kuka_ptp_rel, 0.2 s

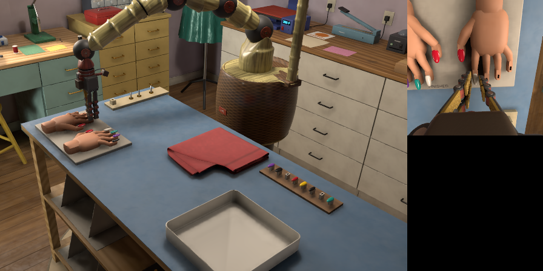R joints 7 58 12 53 0 58 -18, 790 -101 853, -1 0 -100, 18 -98 0, 20. Torso joints 216. Camera 1233 1491 1661, -47 -74 -49, -85 52 3

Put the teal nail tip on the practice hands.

PTP_REL {A1 -0.04, A2 -5.06, A3 1.91, A4 4.42, A5 0.27, A6 -4.90, A7 -0.11}
GRIP(23.7)
